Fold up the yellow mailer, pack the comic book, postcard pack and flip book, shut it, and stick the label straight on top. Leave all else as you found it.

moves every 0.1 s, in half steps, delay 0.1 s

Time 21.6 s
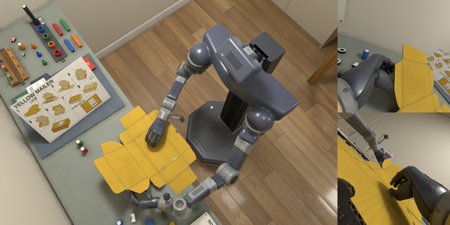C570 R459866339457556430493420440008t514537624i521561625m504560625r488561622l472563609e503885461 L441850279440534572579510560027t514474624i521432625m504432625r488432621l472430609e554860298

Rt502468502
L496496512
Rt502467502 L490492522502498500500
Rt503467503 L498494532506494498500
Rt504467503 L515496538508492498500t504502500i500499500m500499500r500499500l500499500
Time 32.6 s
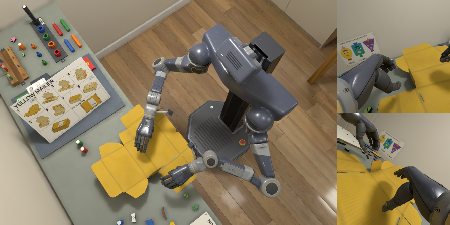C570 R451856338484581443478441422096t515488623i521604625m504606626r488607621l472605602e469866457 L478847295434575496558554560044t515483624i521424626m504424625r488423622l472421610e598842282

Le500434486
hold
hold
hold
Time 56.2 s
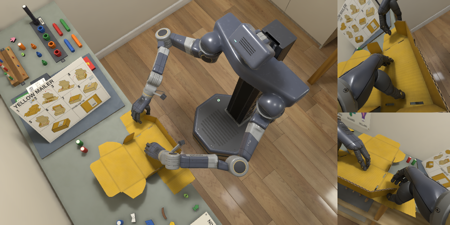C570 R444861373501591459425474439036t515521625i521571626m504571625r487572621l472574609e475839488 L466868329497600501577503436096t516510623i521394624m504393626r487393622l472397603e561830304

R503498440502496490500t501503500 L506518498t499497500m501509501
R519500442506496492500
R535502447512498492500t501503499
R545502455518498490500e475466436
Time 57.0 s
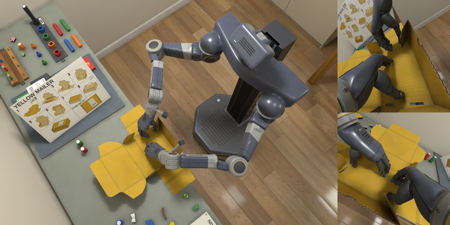C570 R457863355520596479424501435032t515524624i521571626m504571625r487572621l472574609e463828462 L466868329498600501577502436096t515510622i521394624m504394625r487393622l472397603e561830304

R534512505t501498501
R514504504504500498500 Lm501508502
R492490500498498500500t500496501
R474476496490494504500
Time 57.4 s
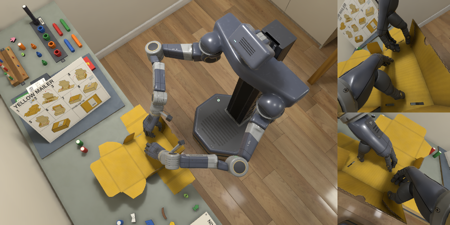C570 R463865356523596486424509436030t516526624i521571626m504571625r487572621l472574609e462826458 L466868329498600501577502436096t515510622i521394624m504394625r487393622l472397603e561830304

R456464505482492508500t500496501 Lm501508503
R446458517476490512500t500497500
R451464535474490518500t499499500
R461476545476490524500e523526576 Lm500508502
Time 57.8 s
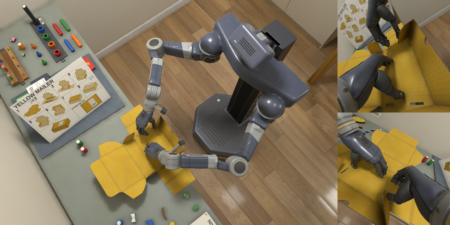C570 R453857358517595474428494431035t516521625i521571626m504571625r487572621l472574609e463828464 L466868329497600501577503436096t515510622i521394624m504394626r487393622l472397603e561830304

R473488538484494522500t499501500
R482496526490498514500
R492500510
R498500502498500502500
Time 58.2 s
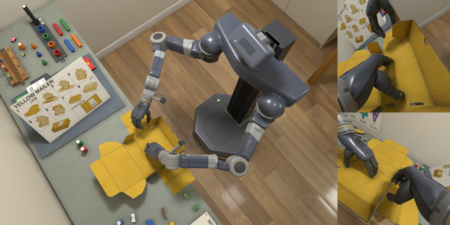C570 R447854365505593464432477430034t515522625i521571626m504571625r487572621l472574609e468833477 L466868329497600501577503436096t515510622i521394624m504394626r487393622l472397603e561830304

Lt500498501
hold
Lm500507501
Lt501498500
hold
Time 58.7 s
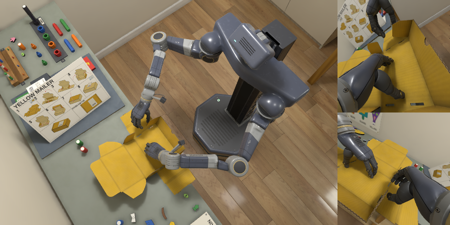C570 R447854365505593464432476430034t515522625i521571626m504571625r487572621l472574609e468833478 L466868329497600501577503436096t515510623i521394624m504395625r487393622l472397603e561830304

hold
Lm500506502
hold
hold
Lm500506502
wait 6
Lt501498501
Lm500505502
hold
hold
hold
hold
hold
R498496508496496506500
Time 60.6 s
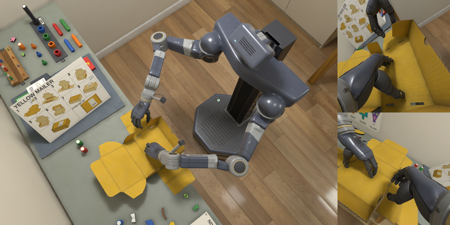C570 R447854365505593464432476430034t515522625i521571626m504571625r487572621l472574609e468833478 L466868329497600501577502436096t515509623i521394624m504394626r487393622l472397603e561830304

R496494516492494514500t500499500i500501500m500501500r500501500l500501500 Lt501499500
R494492526486490522500
R493492534482486526500t500498500i500502500m500502500r500502500l500502500
R491492540480486528500t500499500e545532561 Lm500504501
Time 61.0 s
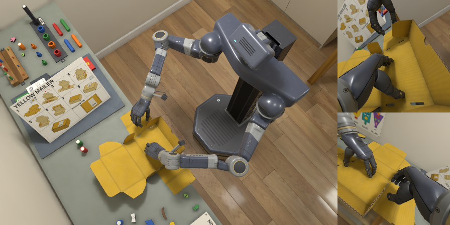C570 R446853368497591459439466429035t515521625i521572626m504572625r487572621l472574609e472837483 L466868329497600501577503436096t516509623i521394624m504394626r487393622l472397603e561830304

R493494542480484528500t500499500i500502500m500502500r500502500l500502500
R495500544478482526500t500499500
R497504546476482524500t500498500r500502500l500502500
R497508546478486520500m500501500r500501500
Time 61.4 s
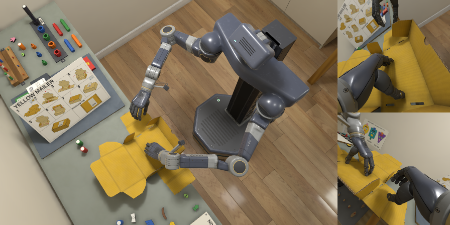C570 R444852377485582444457444429039t515520625i521574626m504574625r487574621l472576609e483843497 L466868329498600501577502436096t516509623i521394624m504394625r487393622l472397603e561830304

R497510544480488516500e568578513
R501512544480484516500i500501500m500501500r500501500e584622481
R505514550478480518500
R505518556474480520500t500498500i500502500m500502500l500501500
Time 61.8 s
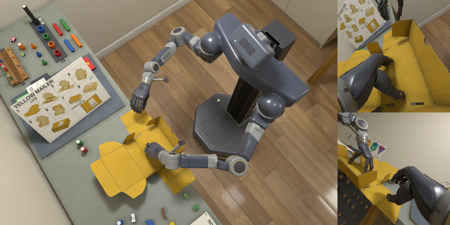C570 R443853386481569430473428436041t515519625i521574626m504575626r487575621l472578609e499859501 L466868329498600501577502436096t516510623i521394624m504394625r487393622l472397603e561830304

R505520558472478520500m500501500r500501500
R503522556474478518500i500502500m500502500r500502500l500502500
R501526554476478518500
R497534544478480516500t501499500
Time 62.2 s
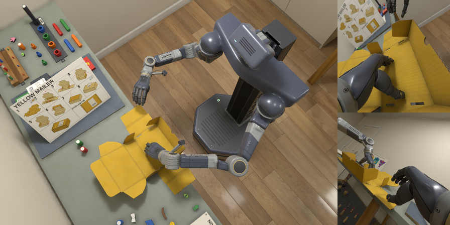C570 R444857398484551415493414450044t514517625i521576626m504576626r487577621l472579609e514878490 L466868329498600501577502436096t516510623i521394624m504394625r487393622l472397603e561830304

R488548522484484512500e488506482 Lm500503502
R482554498490490508500t500498500i500501500m500501500r500501500l500501500e476500484
R480550476e472498484
R481538460t500497500i500503500m500502500r500502500l501503500
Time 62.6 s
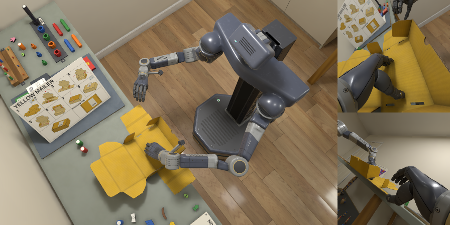C570 R442865404489537408506408462046t515516625i521577626m504578626r487578621l472580609e513880485 L466868329498600501577502436096t516509623i521394624m504394625r487393622l472397603e561830304

R485518444
R493498442t500498500i500503500m500503500r500503500l500503500
R497480458502498500500
R500460476504496500500t500497500i500503500m500503500r500503500l500503500
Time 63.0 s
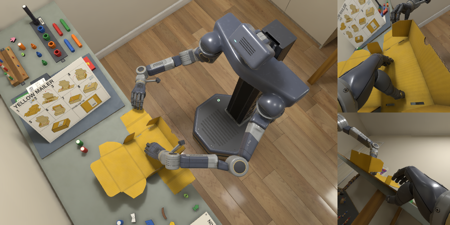C570 R438870393490537408507408462051t515514625i521580626m504580626r487580621l473583609e508880480 L466868329497600501577503436096t516509623i521394624m504394626r487393622l472397603e561830304

R500438488508494496500e464470523 Lm499503501
R502424490512492494500t500495500i500504500m500504500r500504500l500503500e454456531
R504420484514490492500l500502500e448450527
R510422474516490490500t500494500i500505500m500505500r500505500l501502500e446446521
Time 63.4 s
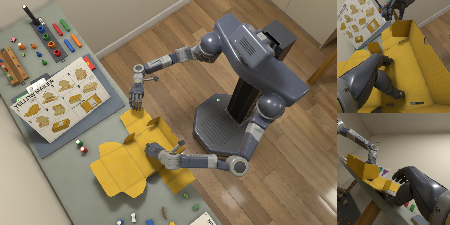C570 R438858390495542410506410457058t515510625i521583626m504583626r487583621l472586609e500874484 L466868329498600501577502436096t516509623i521394624m504394625r487393622l472397603e561830304

R515428464518492490500e446442517
R519434456518494490500t500495500i499505500m500505500r500505500l500505499e448440513
R523442452518498490500e450438509
R527450448518500492500t500496500i500505500m500505500r500505500l499506498
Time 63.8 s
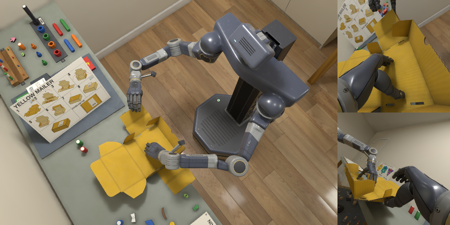C570 R441843383505554416503416446071t515502625i521588626m504588626r487588621l473589609e488861488 L466868329498600501577502436096t516509623i521394624m504394625r487393622l472397603e561830304

R531458444518502494500l500503499
R533464440516502494500t500496500i500505500m500506500r500506500l500504498
R535472437514502496500e458432489
R537482437514502498500t500496500i500505500m500505500r500505500l500504498e462430487 Lm500503501
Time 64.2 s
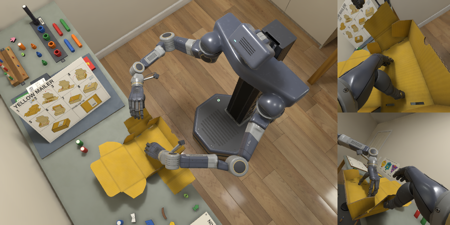C570 R447834371508565424498424435082t515496624i521593626m504593626r487594621l472595607e479847488 L466868329498600501577502436096t516509623i521394624m504394625r487393622l472397603e561830304

R539490439512502498500e468440480
R535494447508502500500i500503500m500503500r500503500l500503499e474452476
R523498464t501501500e484470484
R510498486500502500500t502501500i500502499m500503499r501502500l500501499e494488492 Lt500499500
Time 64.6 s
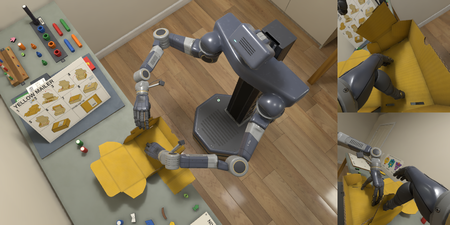C570 R455831358508571430496430428093t514491624i521599626m504598626r487599622l472599605e471833484 L466868329498600501577502436096t516509623i521394624m504394625r487393622l472397603e561830304

R492500510498502502500i500501500m500502500 Lm500503502
R477502534494502504500t502499500i500504499m500504499r500504500l500503499
R461504557490504506500i500503500m500503500
R453510571488504508500t501497499i500504499m500505500r500505500l499506497e540566531
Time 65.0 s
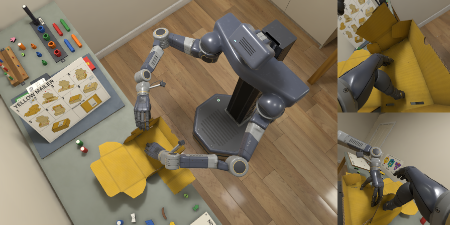C570 R454831360506570429496429429095t515491624i521601625m504601625r488601622l473598606e472835485 L466868329498600501577502436096t516509622i521394624m504393625r487393622l472397603e561830304

R453524575484504512500t501497499e550580525
R459536573482504514500i500502499r500503500l500502499e558586517
R469542572484502514500t500499500e558576513
R481536566488500510500t499500500i500503499
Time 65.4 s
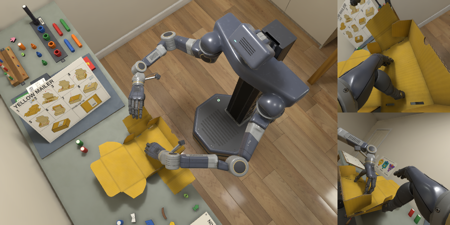C570 R444836376498562421500421438096t516487623i521603625m504606625r488606622l472604602e483852491 L466868329498600501577502436096t516509622i521394624m504393625r487393622l472397603e561830304

R491524550494500506500
R498512528
R500504512
hold
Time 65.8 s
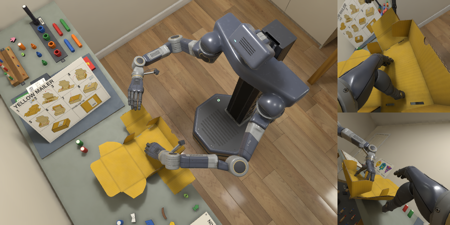C570 R441841387494557418505418443096t515487623i521605625m504606625r487607622l472604602e492861493 L466868329498600501577502436096t516509622i521394624m504393625r487393622l472397603e561830304

hold
R502500498
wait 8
Lm500504501
hold
hold
hold
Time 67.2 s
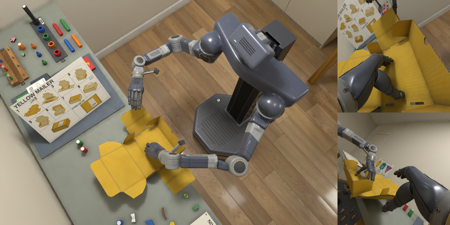C570 R441841387494557418504418443096t515487623i521605624m504606625r487607622l472604602e492860493 L466868329498600501577502436096t516509622i521394624m504394625r487393622l472397603e561830304

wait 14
Lt499499500
hold
Lm500503502
hold
Re504522480
Re507538464
Re509540458
Re507536456
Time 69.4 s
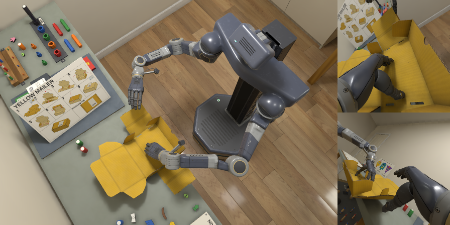C570 R441841387495557418504418443096t515487623i521605624m504606625r487607622l472604602e493865489 L466868329498600501577502436096t515509622i521394624m504393625r487393622l472397603e561830304

Re507534456
hold
Re500508486
hold
